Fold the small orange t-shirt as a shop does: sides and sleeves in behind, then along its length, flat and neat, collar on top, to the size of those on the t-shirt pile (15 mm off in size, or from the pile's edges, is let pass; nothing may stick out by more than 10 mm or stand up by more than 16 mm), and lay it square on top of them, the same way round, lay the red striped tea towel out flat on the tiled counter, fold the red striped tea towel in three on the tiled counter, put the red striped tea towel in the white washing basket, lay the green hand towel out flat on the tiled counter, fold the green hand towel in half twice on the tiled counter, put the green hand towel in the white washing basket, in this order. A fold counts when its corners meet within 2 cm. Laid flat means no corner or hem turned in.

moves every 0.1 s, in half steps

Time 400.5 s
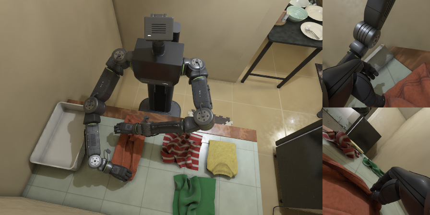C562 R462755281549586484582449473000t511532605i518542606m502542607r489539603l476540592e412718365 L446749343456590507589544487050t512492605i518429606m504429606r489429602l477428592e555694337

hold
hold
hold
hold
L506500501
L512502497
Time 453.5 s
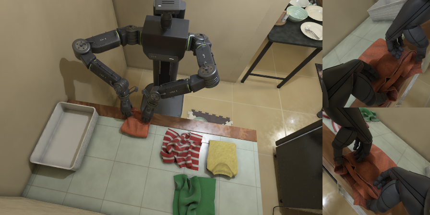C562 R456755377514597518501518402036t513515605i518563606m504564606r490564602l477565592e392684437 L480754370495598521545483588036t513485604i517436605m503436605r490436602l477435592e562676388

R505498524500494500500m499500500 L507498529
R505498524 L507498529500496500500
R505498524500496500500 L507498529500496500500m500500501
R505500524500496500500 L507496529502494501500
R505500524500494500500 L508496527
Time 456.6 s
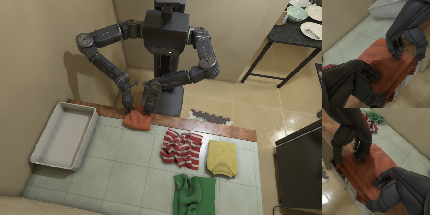C562 R458755388513597519509518402036t513515605i518563606m503563605r490564602l477565592e394685449 L483753383494597522538482591036t513485604i517436605m503436605r490436602l477434592e564676403

R499498461 L499498461 B484499500
R498498460e519494476 L499498461 B484499500
R499500461 L498500460 B484499500
R499498461m499501500 L499498461 B484499500
R499498461 L499498462 B484499500
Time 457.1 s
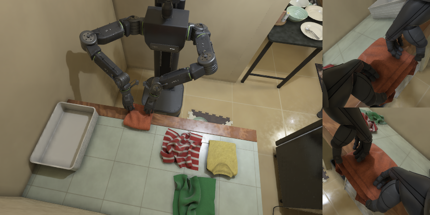C562 R458755388513597519509518402035t513515605i518563606m504563605r490564602l477565592e399684453 L483753383494597522538482591036t513485604i517436605m503436605r490436602l477435592e564678411

R499498462 L500498465 B485499500
R499500467m500501500 L499500467 B486499500
R498500469 L499500467 B488499500
R499500471 L500498470 B489499500
R501500472 L499498471e489506500 B490499500
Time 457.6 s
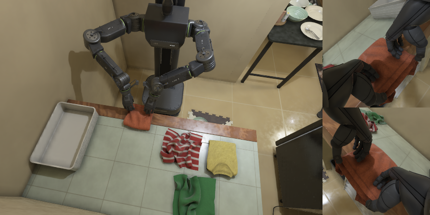C562 R458755388513597519509518402036t513515605i518563606m503563605r490564602l477565592e402685457 L483753382494597522538482591036t513485604i517436605m503436605r490436602l477435592e563681418

R499498476 L499500478e489506500 B491499500
R500498480 L499500482e489506500 B492499500
R500498485 L502500486 B493500500
R500500489 L503498488 B495500500
L503498493
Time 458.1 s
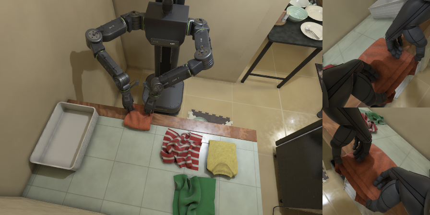C562 R458755387513597519509518402036t513515605i518563606m503563605r490564602l477565592e405686459 L483753382494597521538482591036t513485604i517436605m503436605r490436602l477435592e561682422

R502500496
hold
Rm500502501
hold
hold
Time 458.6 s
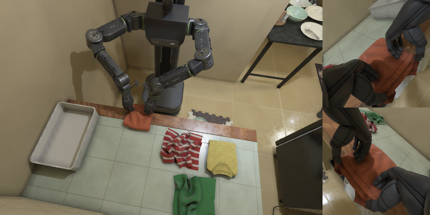C562 R458755387513597519509518402036t513515605i518563606m503564605r490564602l477565592e405686458 L483753382494598521538483591036t513485604i517436605m503436605r490436602l477434592e561682422

hold
hold
R500500504494500499500t500495500i500505500m499506500r500505500l500505500 L505498504495500502500t500505500i500495500m500494500r500494500l500494500
R499500508487500499500t500490500i500510500m499513500r500511500l500510500 L505498509488498503500t500511500i500489500m500489500r500489500l500489499
R499502513484502497500t500485500i500515500m499520499r500515500l500513498 L508498512483498504500t500516500i500485500m500484500r500485500l500486497
R498502514480502496500t500483500i500517500m500525498r500516500l500513496 L507500514481498505500t500517500i500483500m500483501r500486500l500487496
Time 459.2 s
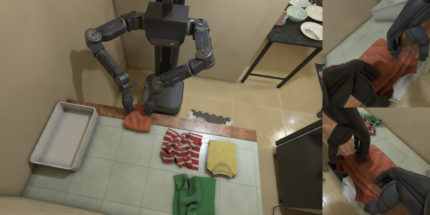C562 R457755387513598513509512401056t513506605i518574606m503575605r490574602l477576591e403686460 L483753382492598516537488592057t513495604i517425606m503426605r489425602l476424591e563680422

R501504513478502495500t500485499m500524496r500513500l500511495 L506504516480498507500t500513499i500490500m500487500r500487500l500490496
R499506513476502496500i500507499m501518497r500508500l500507497 L504506515477496508500i500494499
R500506515474502495500r500504500l500504498 L506508516475496509500
R500506515471500496500m501503500 L507508514473496508500e512510498
R499508517471500496500m500494502 L506508516473496508500t500501500i500499500e512514498
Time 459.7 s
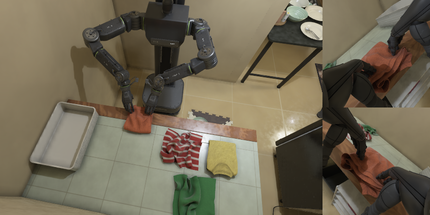C562 R457756389516599495508494401081t513491604i518587605m504601602r490588602l477587586e398690466 L484754384487599498535506593080t513508604i518413605m503413605r489412603l476414587e566680422

R500508515469502496500m500489503 L506510516472496510500e508524497
R500510515468502493500m500489502 L506512516469496511500e512530497
R501512513466502494500m500493501 L507514514467496510500
R501514513466502494500 L505514513467496510500
R499514513466502494500 L503516512467496510500
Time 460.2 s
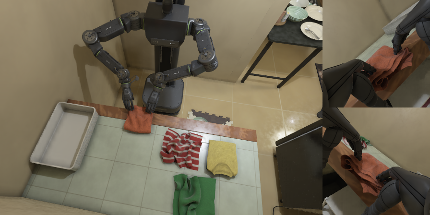C562 R457758391519594472506471405081t513491604i518587605m504588605r490588602l477587586e393700474 L485757386481595476531529590080t513509604i518413605m503413605r489412602l476414587e568686421

R500514511466502494500 L504516511467496512500
R500516511464502493500 L505518509465496511500
R501518509463502495500e498556530 L503518508465496511500e487548499
R501518509463502495500e501556529 L502518505465496511500
R500516504463502495500e506554522 L501516503465496511500e488558503
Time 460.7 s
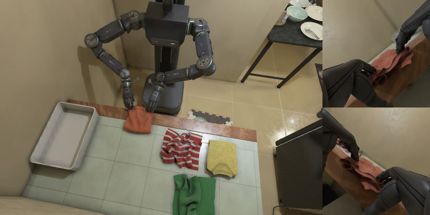C562 R456761392523583449503447415081t513491604i518587605m504588605r490588602l477587586e392712481 L485760387475584453525553581080t513509604i518413605m503413605r489412602l476414587e567696421

R502516501464502493500e509554519 L502516501466494509500e497572507
R503514499464502493500 L501514498467494510500e502582512
R503514497466502494500 L501514498467496510500e511596520
R502514496466502494500 L501514498467496510500e520608528
R502512496466502494500 L502514496467496510500e522610535
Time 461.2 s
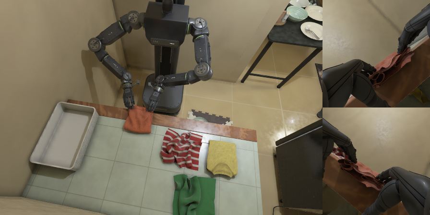C562 R456764391525566429499427431081t513491604i518587605m504588605r490588602l477587586e394722484 L485763386471569433519572567080t513509604i518413605m503413605r489412602l476414587e568713424

R502512496467502495500 L504514495467494510500e514600539
R502510496469502496500 L505512493470494509500e506584537
R504508495471502496500 L504512495473496508500e500570535
R503508497473502497500 L502510494473496508500e497560532
R504506495476502496500 L501508494475498507500e490552528
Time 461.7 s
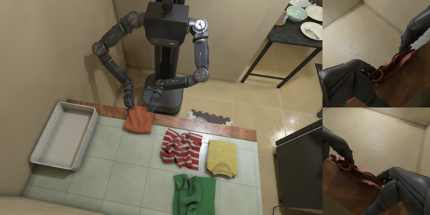C562 R457765390526550417496415448081t513491604i518587605m504588605r490588602l477587586e398730484 L485764384470553421512585552080t513509604i518413605m503413605r489412602l476414587e570731431

R502506496477500497500 L501508494477498508500e489544526
R502504496477500497500 L502506496480498507500e488536523
R503504497482500497500 L501506498482498506500
R503504499488502497500 L501502498488498503500
hold
